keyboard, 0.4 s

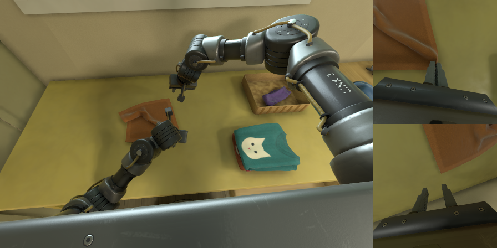R -39 551 544, -25 88 40, -97 -21 -14, 34. L -45 607 334, 8 87 49, 99 0 -16, 4. Base. Head -6 57. Camera 1454, 0 84 54, 100 0 0

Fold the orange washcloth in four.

R> a49 f39 w7 i4 q13 l7 L> x4
